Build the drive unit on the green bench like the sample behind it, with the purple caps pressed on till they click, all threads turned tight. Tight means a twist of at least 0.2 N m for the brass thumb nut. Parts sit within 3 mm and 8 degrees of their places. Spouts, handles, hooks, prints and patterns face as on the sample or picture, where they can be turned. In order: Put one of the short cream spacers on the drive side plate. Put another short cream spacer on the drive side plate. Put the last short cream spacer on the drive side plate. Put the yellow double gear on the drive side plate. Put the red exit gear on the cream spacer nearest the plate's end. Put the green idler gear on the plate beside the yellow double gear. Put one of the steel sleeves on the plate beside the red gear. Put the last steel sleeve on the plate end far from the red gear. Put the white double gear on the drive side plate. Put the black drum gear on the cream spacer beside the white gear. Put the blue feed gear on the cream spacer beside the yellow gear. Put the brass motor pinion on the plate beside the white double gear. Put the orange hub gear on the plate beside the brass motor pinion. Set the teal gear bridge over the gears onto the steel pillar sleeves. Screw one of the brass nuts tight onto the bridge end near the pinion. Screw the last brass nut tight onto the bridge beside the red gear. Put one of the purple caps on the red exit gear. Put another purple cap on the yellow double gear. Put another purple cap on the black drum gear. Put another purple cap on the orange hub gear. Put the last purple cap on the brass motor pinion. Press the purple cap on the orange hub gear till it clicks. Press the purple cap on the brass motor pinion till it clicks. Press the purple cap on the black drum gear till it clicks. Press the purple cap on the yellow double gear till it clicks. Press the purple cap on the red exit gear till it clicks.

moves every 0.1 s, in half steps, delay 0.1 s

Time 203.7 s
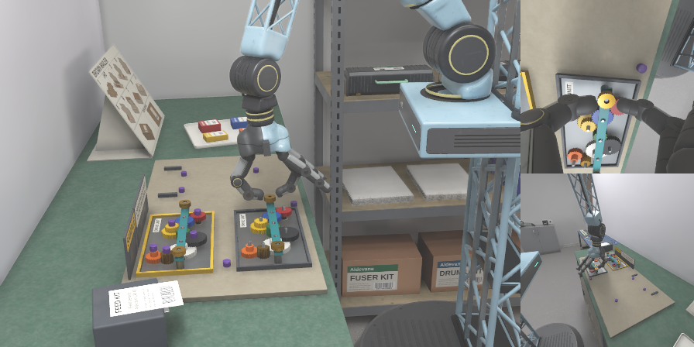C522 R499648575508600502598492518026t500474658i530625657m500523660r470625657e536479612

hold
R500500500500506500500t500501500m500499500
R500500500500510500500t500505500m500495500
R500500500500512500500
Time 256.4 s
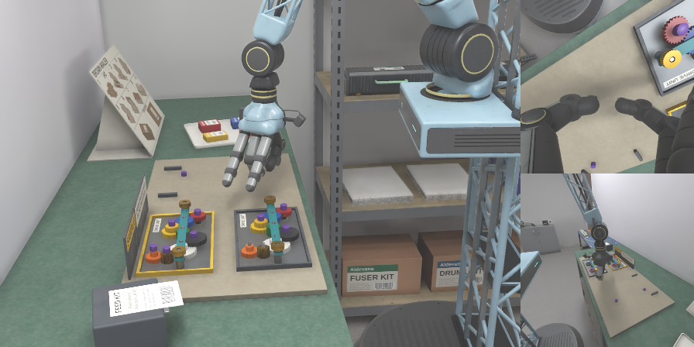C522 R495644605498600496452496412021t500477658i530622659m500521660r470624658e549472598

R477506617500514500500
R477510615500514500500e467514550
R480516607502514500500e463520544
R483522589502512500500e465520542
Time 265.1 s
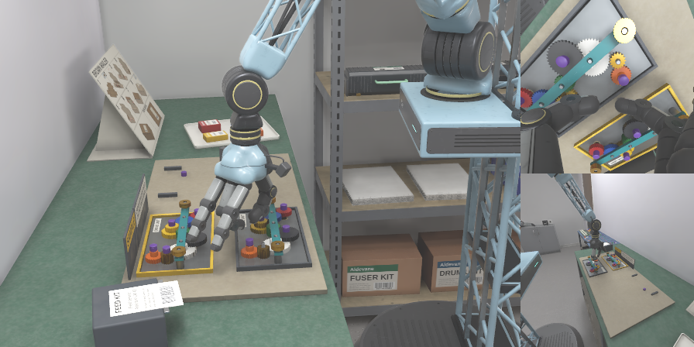C522 R487646539498600497438496421021t500477658i530622659m500521660r470623658e556485559

R473500627r500501499e460488564
R469500626e460490564
R467500624e460494562
R461500620e458500560
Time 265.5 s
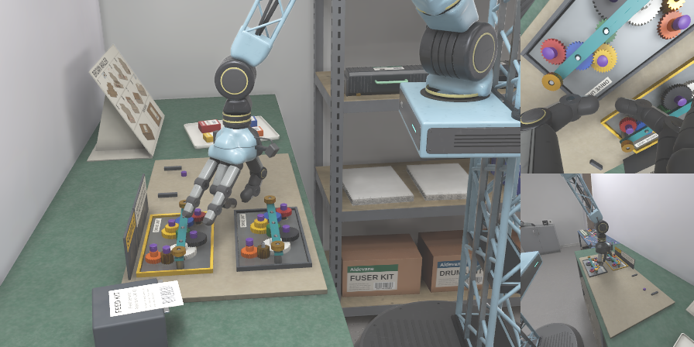C522 R481646565498600497439496421021t500477658i530625657m500521660r470624657e548482573

R455500618e459504558
R449500615e457508558
R445500613e455514555
R441500613e455518553
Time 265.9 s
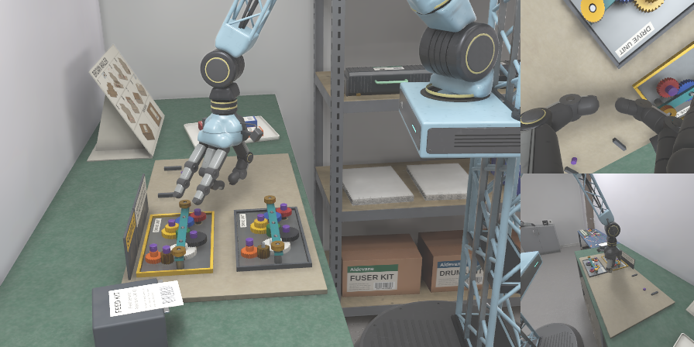C522 R472646591498600497439496421021t500476658i530625657m500521660r470624657e539482586

R436500608
R432500606
R428502606
R426502604
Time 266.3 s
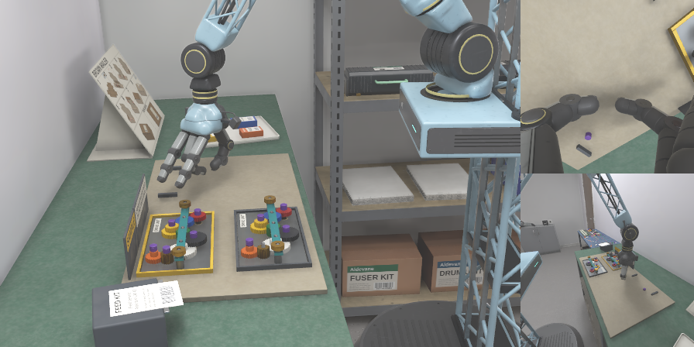C522 R459646614498600497439496421021t500476658i530625657m500521660r470624657e529487598

R430508594500500500500e451540543
R439514579
R455516553
R472512534
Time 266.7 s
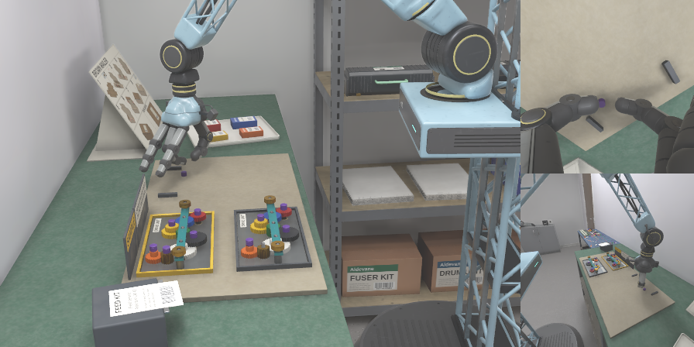C522 R444648634499600497439496421021t500476658i530625657m500521660r470624657e519495608

R489506515
hold
hold
hold
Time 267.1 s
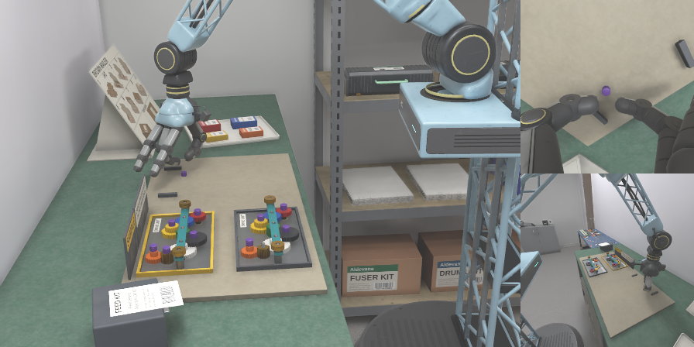C522 R440649638498600497439496421021t500476658i530625657m500521660r470624657e516498611

hold
R500506500
R498514500
R498524500
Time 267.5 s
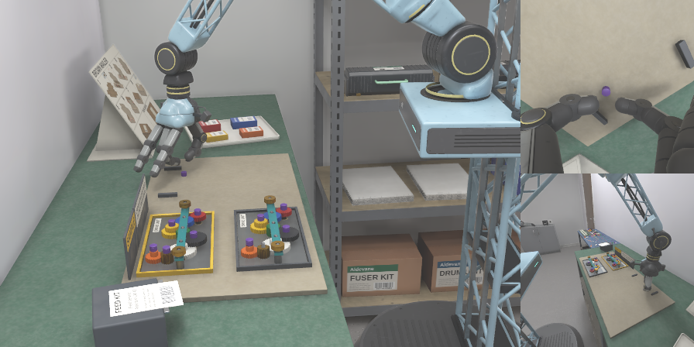C522 R440650638498600497439496421021t500476658i530625657m500521660r470624657e516498611

R500526500
R502524500
R502518500
R500512502
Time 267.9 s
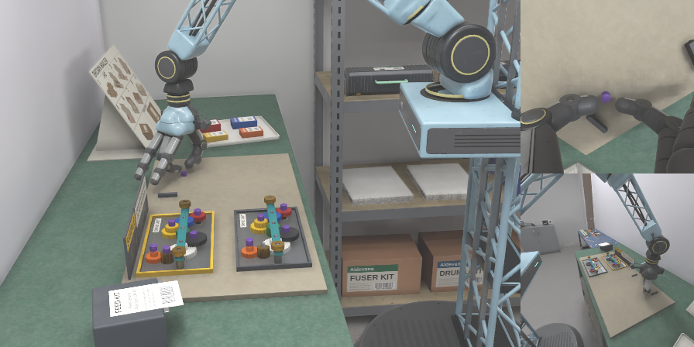C522 R440655638498600497439496421021t500476658i530625657m500521660r470624657e514501611

R500508502
R500504500
hold
hold
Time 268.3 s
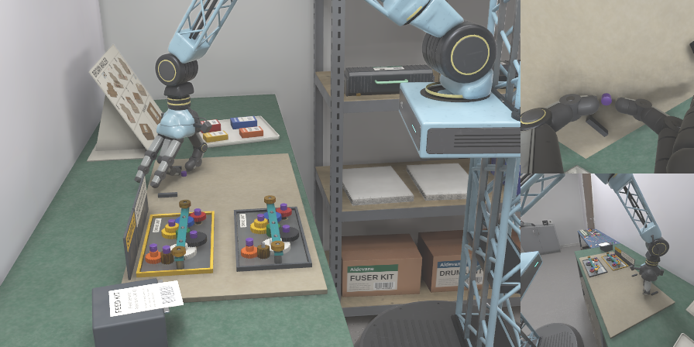C522 R440657638498600497439496421021t500476658i530625657m500521660r470624657e513502612

hold
Rt500502500m500498500
Rt500505500m500495500
Rt500505500m500495500
Rt500505500m500495500
Rt500504500m500494500
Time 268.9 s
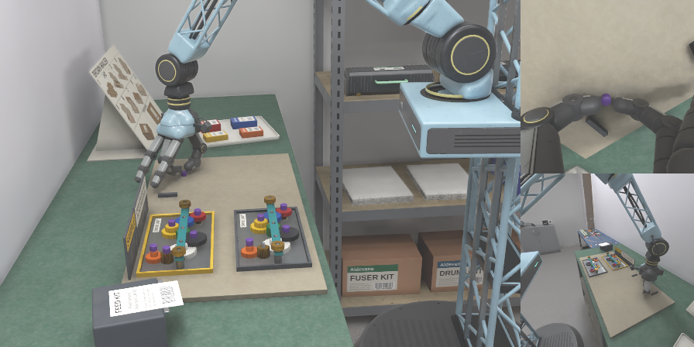C522 R440657638498600497439496421013t500481658i530625657m500517660r470624657e513502612

Rt500504500m500495500
Rt500504500m500494500
Rt500500498m500498498
R500500500t500501498i500497503m500496497r500495505
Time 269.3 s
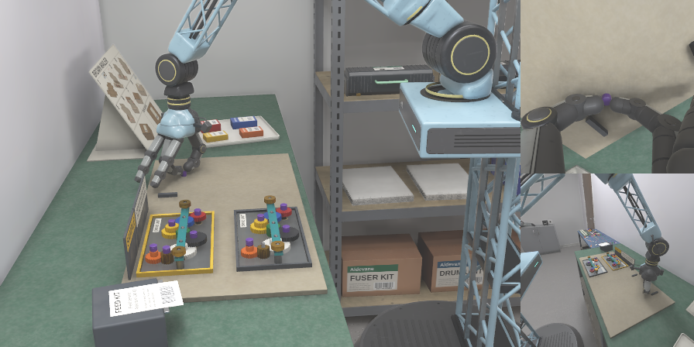C522 R440656638498600497439496421007t500483659i530625657m500513662r470624657e513502612

R500494500i500494505r500493506
R500486498i500493506r500493506
R507476488500498500500i500495504r500494505
R514468473500496500500i500494504r500494504
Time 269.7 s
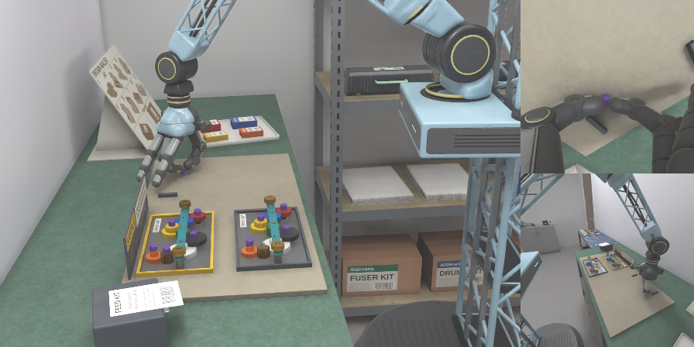C522 R440655638498600497439496421008t500482658i530619662m500513660r470618663e513501612

R527462447500492500500
R539460422500490500500i500495504e545458453
R548462401500488500500i500495503r500496502
R555468387502486500500
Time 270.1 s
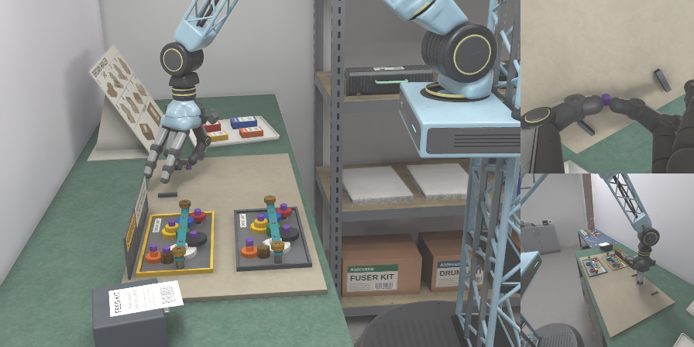C522 R447647625497600497444496418008t500482658i530613666m500513660r470612666e520493606

R559478383500484498500
R559488381500484498500
R557496383500484498500e543480444
R557498381500484500500e541484442
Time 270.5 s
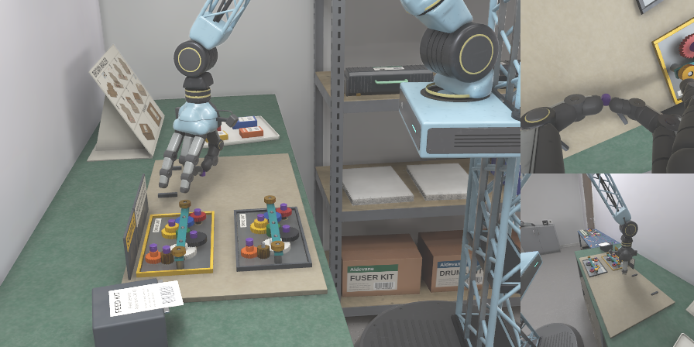C522 R459643600498600497453497412008t500482658i530609668m500513660r470609668e532485595

R559500381500484500500e541486446
R559500383498484498500e541488450
R557500383498484498500
R557500383500484498500
